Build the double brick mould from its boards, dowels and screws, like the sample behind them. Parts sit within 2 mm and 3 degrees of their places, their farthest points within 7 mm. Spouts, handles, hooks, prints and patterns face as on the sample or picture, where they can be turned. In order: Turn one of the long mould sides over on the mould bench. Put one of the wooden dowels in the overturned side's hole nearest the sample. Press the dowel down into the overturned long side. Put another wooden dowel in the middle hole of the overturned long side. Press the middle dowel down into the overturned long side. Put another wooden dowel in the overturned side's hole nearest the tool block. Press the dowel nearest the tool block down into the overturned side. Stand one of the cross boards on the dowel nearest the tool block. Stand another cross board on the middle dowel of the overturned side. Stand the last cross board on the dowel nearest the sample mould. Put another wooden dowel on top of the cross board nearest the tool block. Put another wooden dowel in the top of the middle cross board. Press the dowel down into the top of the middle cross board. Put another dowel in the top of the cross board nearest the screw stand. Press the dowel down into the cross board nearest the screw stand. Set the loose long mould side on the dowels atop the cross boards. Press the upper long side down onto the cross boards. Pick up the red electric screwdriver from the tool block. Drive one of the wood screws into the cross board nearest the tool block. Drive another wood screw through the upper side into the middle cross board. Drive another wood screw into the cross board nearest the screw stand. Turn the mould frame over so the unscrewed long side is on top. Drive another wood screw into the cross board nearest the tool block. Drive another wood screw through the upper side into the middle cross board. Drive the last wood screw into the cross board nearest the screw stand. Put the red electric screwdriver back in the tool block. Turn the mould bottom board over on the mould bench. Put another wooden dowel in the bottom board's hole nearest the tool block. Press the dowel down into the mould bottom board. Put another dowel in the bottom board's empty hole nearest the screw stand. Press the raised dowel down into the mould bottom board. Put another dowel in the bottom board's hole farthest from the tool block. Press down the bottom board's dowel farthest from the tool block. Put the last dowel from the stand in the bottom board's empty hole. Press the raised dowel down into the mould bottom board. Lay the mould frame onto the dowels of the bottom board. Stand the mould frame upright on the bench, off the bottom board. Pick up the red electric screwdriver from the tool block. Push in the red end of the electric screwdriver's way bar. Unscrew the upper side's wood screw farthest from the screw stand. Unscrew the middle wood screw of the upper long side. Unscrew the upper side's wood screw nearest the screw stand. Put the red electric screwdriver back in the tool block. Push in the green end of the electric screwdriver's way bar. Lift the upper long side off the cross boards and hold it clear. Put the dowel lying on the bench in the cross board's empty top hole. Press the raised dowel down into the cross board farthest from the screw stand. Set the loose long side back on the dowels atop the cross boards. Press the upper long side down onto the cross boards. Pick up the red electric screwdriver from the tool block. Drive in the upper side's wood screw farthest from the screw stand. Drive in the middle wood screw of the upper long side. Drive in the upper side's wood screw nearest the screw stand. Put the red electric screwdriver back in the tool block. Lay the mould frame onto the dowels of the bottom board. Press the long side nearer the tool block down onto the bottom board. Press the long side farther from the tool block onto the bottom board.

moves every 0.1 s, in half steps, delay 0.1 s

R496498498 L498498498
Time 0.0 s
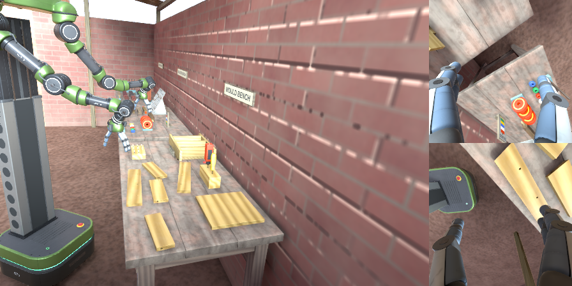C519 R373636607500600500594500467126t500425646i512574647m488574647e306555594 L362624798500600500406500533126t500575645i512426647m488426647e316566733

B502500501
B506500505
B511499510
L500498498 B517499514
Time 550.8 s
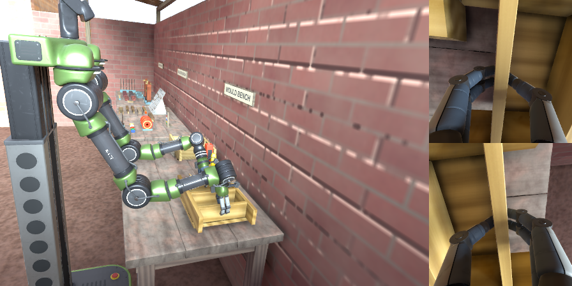C519 R520667514515599504533499405011t500487644i512515646m488515646e434630476 L499667573515599505532500405012t500514644i512485646m488485646e400630577

R496492502 L498492498
R496498502 L498498498
R496502502 L498502498
R496504502 L496504498
R496502502 L496502498
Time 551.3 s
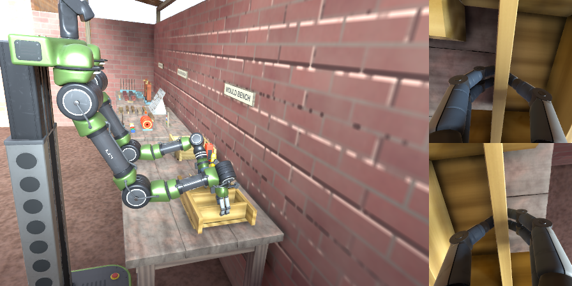C519 R520669514515599504533499405011t500487644i512515646m488515646e434630476 L499669573515599505532500405012t500514644i512485646m488485646e400630577

R496502502 L496502498
R496500502 L498500498
R496500502 L498498498
hold
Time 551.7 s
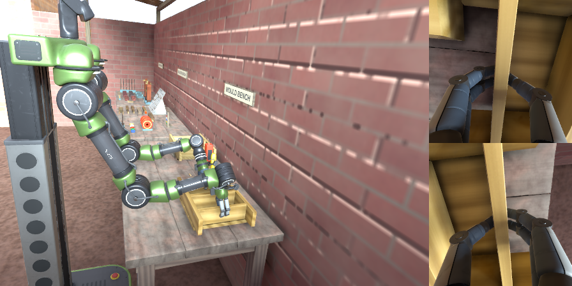C519 R520670514516599504533499405011t500487644i512515646m488515646e433630476 L499671574516599505532500405012t500514644i512485646m488485646e399630577

hold
L498502498t500478490i500521491m500521491
Lt500492497i500507497m500507497
Lt500501500i500499500m500499500
L498502498500502500500t500502500i500498500m500498500
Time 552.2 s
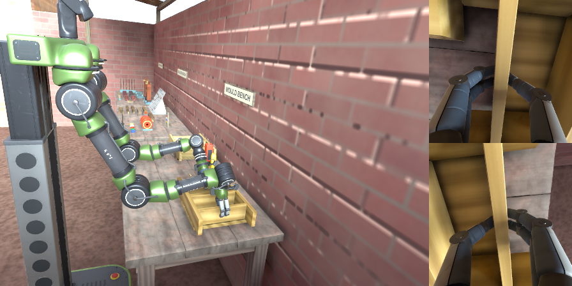C519 R520670514516599505533499405011t500487644i512515646m488515646e433630476 L499671574516599505532499405012t500514644i512485646m488485646e399630577

Lt500503500i500498500m500498500
Lt500504500i500497500m500497500
L498502500t500506500i500496500m500496500
Lt500505501i500496500m500496500
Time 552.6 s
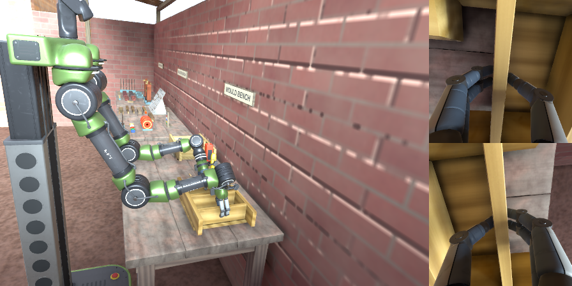C519 R520670514516599505533499405011t500487644i512515646m488515646e433630476 L499671573516599505532499405019t500517645i512481646m488481646e399630577

Lt500504501i500498500m500498500
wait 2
Rt500527485m500471485 Lt500501500
L496494500
L496476500
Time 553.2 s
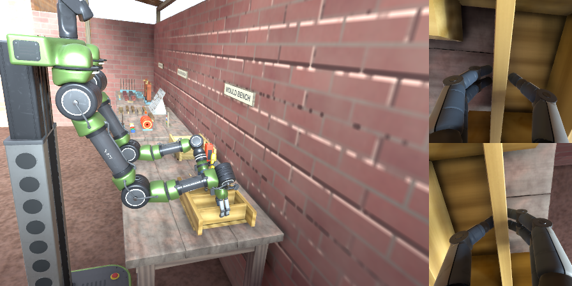C519 R520670514516599505533499405011t500487644i512515646m488515646e433630476 L499671573516599505532499405028t500523645i512478646m488478646e399630577

L498454502
L498426500502502498500
L498410498504504496500
L498424492511512489500
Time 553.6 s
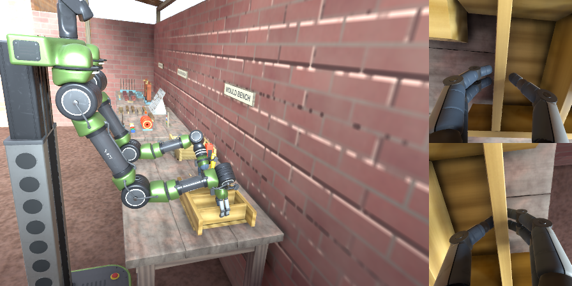C519 R520670514516599505533499405011t500487644i512515646m488515646e433630476 L499660573517598505531500405028t500523645i512478646m488478646e401629577

L497452488519522483500
L497476486523528479500
L497486484525532477500
L499488484525532477500
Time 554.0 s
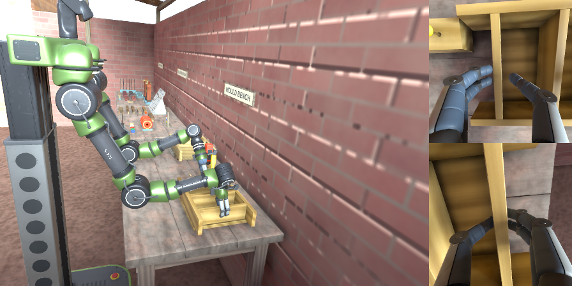C519 R520670514516599505533499405011t500487644i512515646m488515646e433630476 L499654571530594514517509402028t500523645i512478646m488478646e399630575

L497490484525532477500
L497492484525532477500
L497492486527534476500
L499494486527534478500
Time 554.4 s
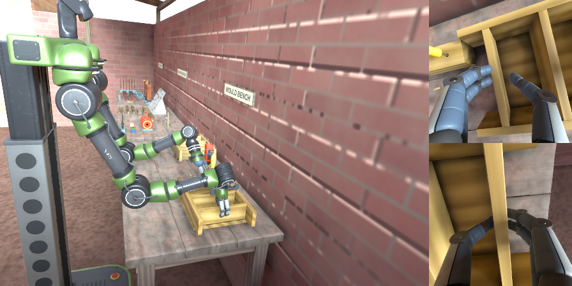C519 R520670514516599505533499405011t500487644i512515646m488515646e433630476 L499653569544588520502521402028t500523645i512478646m488478646e395632573

L499494486527534478500
L499494484525534479500
L497494486525534481500
L497494486527534480500
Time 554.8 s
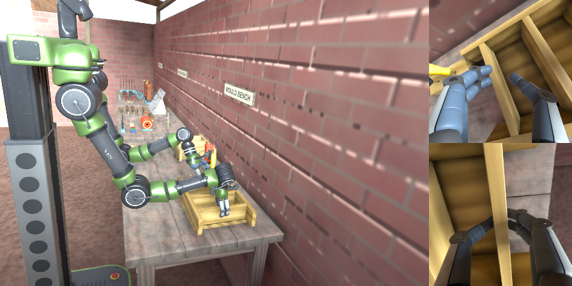C519 R520670514516599505533499405011t500487644i512515646m488515646e433630476 L500651566559577522486537408028t500523645i512478646m488478646e390634571

L497494486527534480500
L497496486527534480500
L499496488527534482500
L499496488527534482500
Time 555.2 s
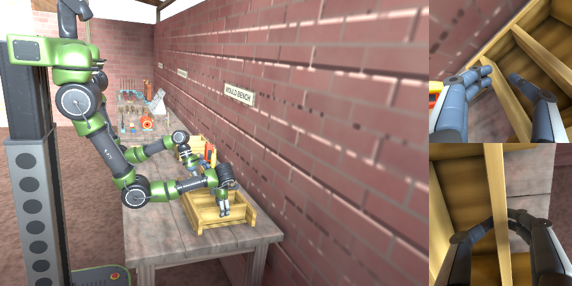C519 R520670514516599505533499405011t500487644i512515646m488515646e433630476 L500650563572566520473554420028t500523645i512478646m488478646e385636570

L499496488527534484500
L499496486527536484500
L497498488527536484500
L497498488527536484500
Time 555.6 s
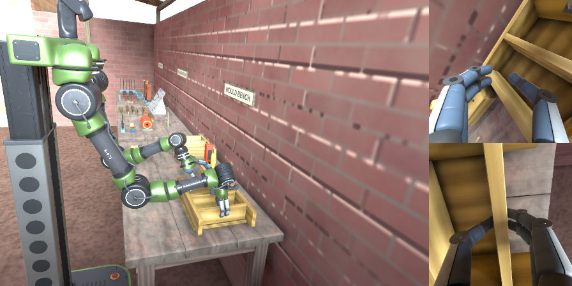C519 R520670514516599505533499405011t500487644i512515646m488515646e433630476 L501650561583555513463571440028t500523645i512478646m488478646e380637570

L499498488527534484500
L499498488527534486500
L499500488527536486500
L499498488527536486500
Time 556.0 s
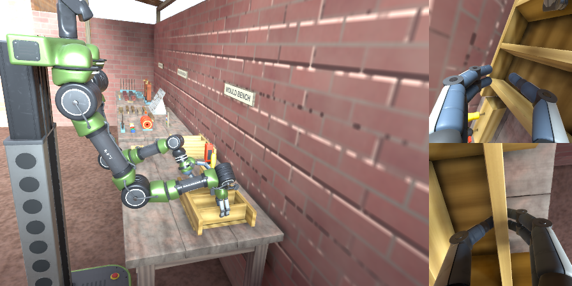C519 R520670514516599505533499405011t500487644i512515646m488515646e433630476 L501649558588547504459581458028t500523645i512478646m488478646e378638570

L499498488527536486500
L499498488527536488500
L501500490529536488500
L501500490529536488500
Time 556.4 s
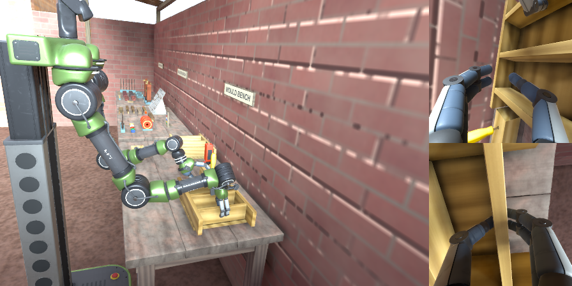C519 R520670514516599505533499405011t500487644i512515646m488515646e433630476 L502649555591539489459590485028t500523645i512478646m488478646e376638570

L501500490529536490500
L499498488529536490500
L501498488529534490500
L501498488529534490500
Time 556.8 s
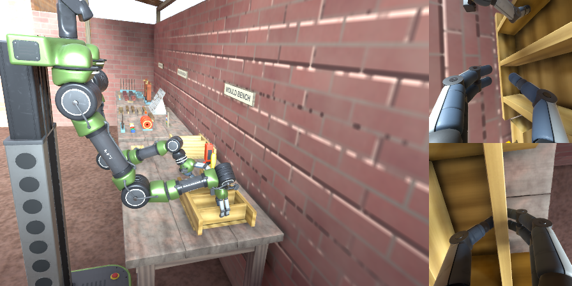C519 R520670514516599505533499405011t500487644i512515646m488515646e433630476 L502649553590537478463593507028t500523645i512478646m488478646e376638570

L501500490530536492500
L501500490530536492500
L501500490530536492500
L501498488530534492500
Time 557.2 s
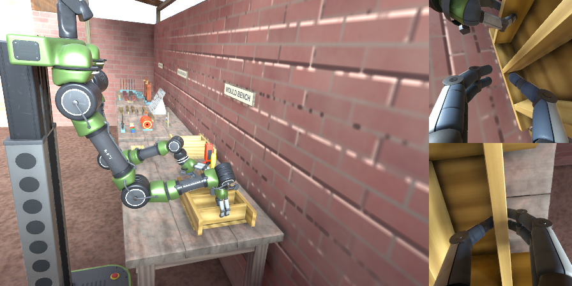C519 R520670514516599505533499405011t500487644i512515646m488515646e433630476 L503650551586538466472591531028t500523645i512478646m488478646e377638570

L501498488530534494500
L501498488530534494500
L501498490530534494500
L500498494522524497500
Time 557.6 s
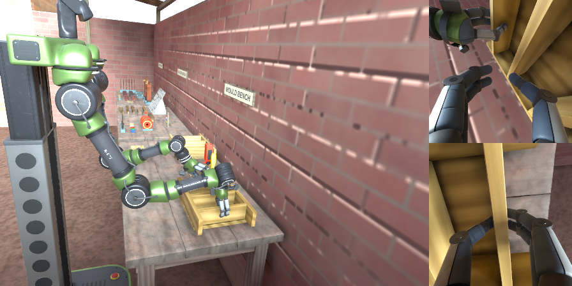C519 R520670514516599505533499405011t500487644i512515646m488515646e433630476 L503650548579542455484584551028t500523645i512478646m488478646e379637570

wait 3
L498498500
hold
hold
L498500502
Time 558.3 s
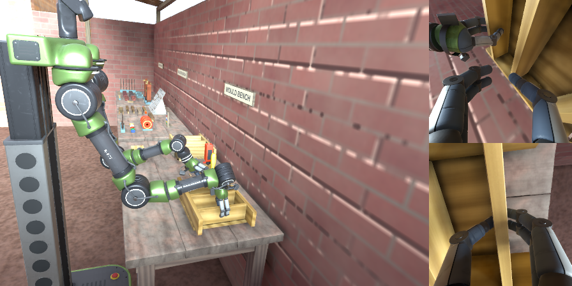C519 R520670514516599505533499405011t500487644i512515646m488515646e433630476 L503650548576545452489580558028t500523645i512478646m488478646e381637570

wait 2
L498498498510512497500
L500498494520524497500
L501498490530532496500
L501498488532534496500
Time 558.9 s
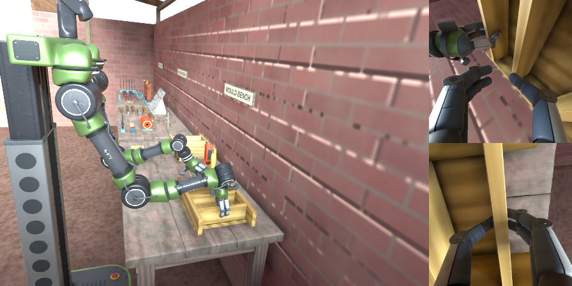C519 R520670514516599505533499405011t500487644i512515646m488515646e433630476 L503650547572547449496576565028t500523645i512478646m488478646e381637570

Rt500527486i500472486m500470484 L501498486532534496500
L503498486532534496500
L503498486532534498500
L501498488534534498500
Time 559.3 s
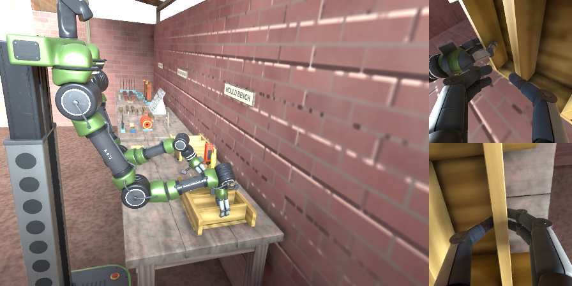C519 R520670514516599505533499405011t500487644i512515646m488515646e433630476 L504650544562556445512562577028t500523645i512478646m488478646e385636569

L501498488534534498500
L501498486534534500500
L503498486534534500500
L503496486534532500500
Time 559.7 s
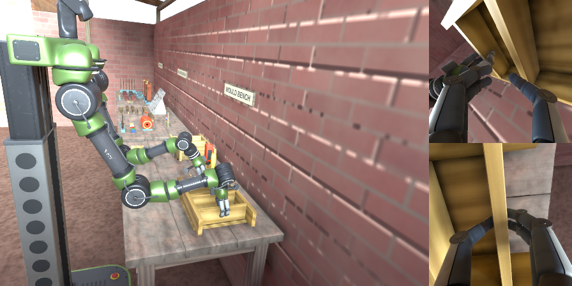C519 R520670514516599505533499405011t500487644i512515646m488515646e433630476 L504650542551567446529545584028t500523645i512478646m488478646e389634568

L501498486534532500500
L501496486534532500500
L501498486534532502500
L503498486534532502500
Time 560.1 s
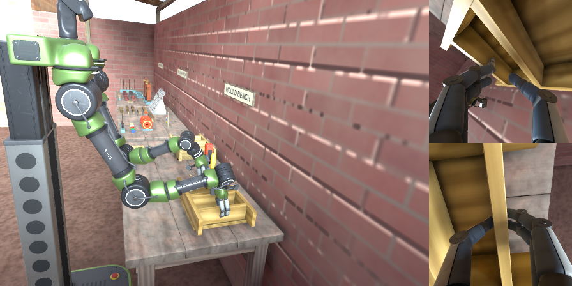C519 R520670514516599505533499405011t500487644i512515646m488515646e433630476 L505650540541578452546528584028t500523645i512478646m488478646e394633565

L503496484534532502500
L503496484534532502500
L501496484534530502500
L501498486536530502500
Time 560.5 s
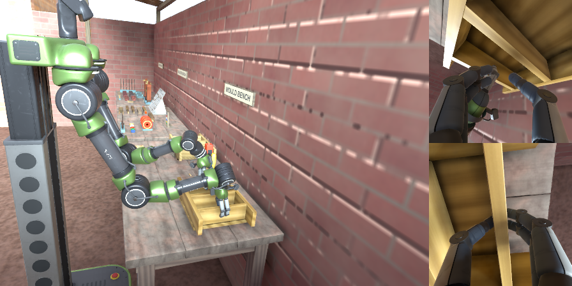C519 R520670514516599505533499405011t500487644i512515646m488515646e433630476 L505650537531588463562511578028t500523645i512478646m488478646e398630562

L501498484536530504500
L501496484536530504500
L501496484536530504500
L501496486536530504500
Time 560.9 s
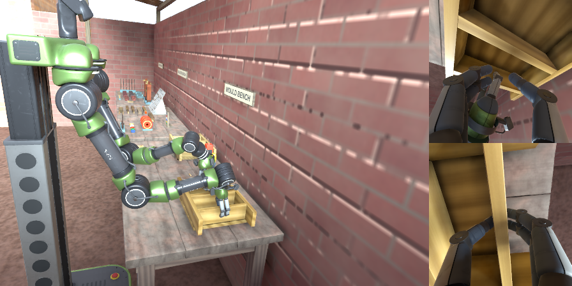C519 R520670514516599505533499406011t500487644i512515646m488515646e433630476 L506650534523595478575497566028t500523645i512478646m488478646e401628559

L501500484536528504500
L501508486534526504500
L499546488526520502500
L500586494516512501500
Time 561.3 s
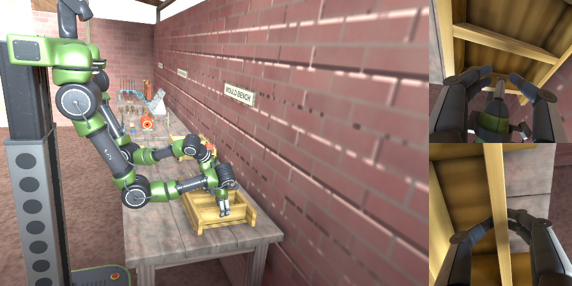C519 R520670514516599505533499406011t500486644i512515646m488515646e433630476 L506651532519598496585486551028t500523645i512478646m488478646e404626555

L498608498
L496606500
L496588502
L498568502
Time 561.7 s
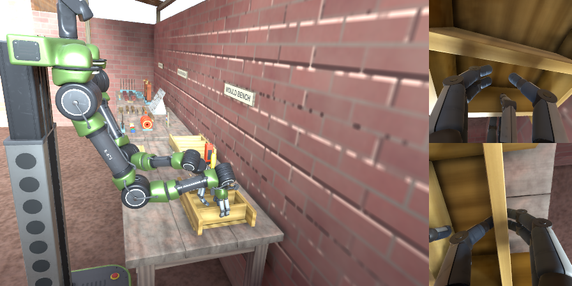C519 R520670514516599505533499405011t500487644i512515646m488515646e433630476 L506669531518598500587484547028t500523645i512478646m488478646e401627554

L498542502
hold
L496504500500500500500
hold
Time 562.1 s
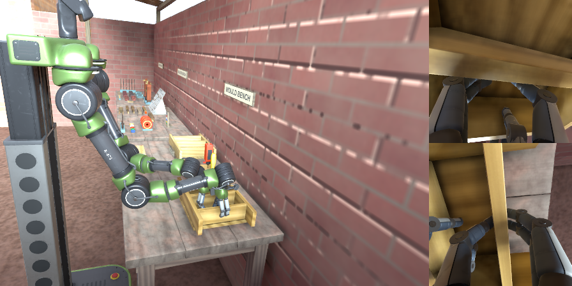C519 R520670514516599505533499405011t500487644i512515646m488515646e433630476 L506676531518598500587484547028t500523645i512478646m488478646e400628555

hold
L500504504
L502512506
L502516506
L500518504
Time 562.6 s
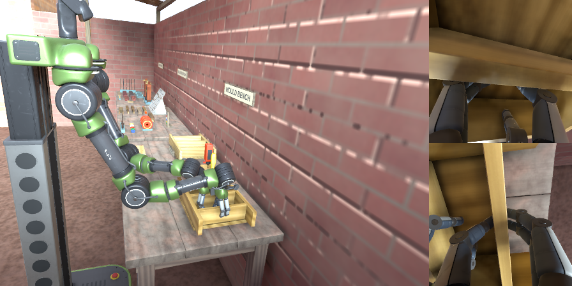C519 R520670514516599505533499405011t500487644i512515646m488515646e433630476 L507678532518598500587484547028t500523645i512478646m488478646e401628555

R498498502 L498516502
R498496500 L498518502
R498492500 L498522502
R498488500 L498524504i500499502
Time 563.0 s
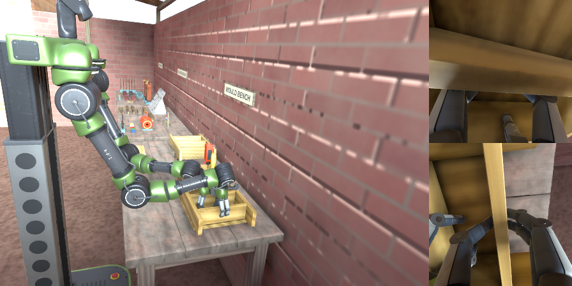C519 R520670514516599505533499406011t500486645i512515646m488515646e434630476 L507679531518598500587484547028t500523645i512479645m488478646e401628555

R498484502 Li500498503
R498482502 L498522504i500498504m500499501
R498478502 Li500497504
R498474502t500531481i500474488m500474488 Li500497505
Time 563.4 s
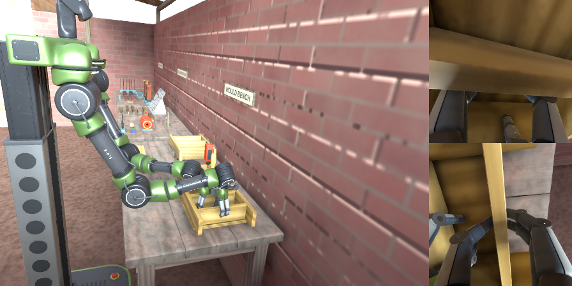C519 R520670514515599505533499406012t500486645i512514646m488514646e434630476 L507679531517599500587485547027t500523645i512479644m488479646e401627555

R498472502 Lm500499502
R498470502 Li500496505
Li500496505
Li500496505m500499501
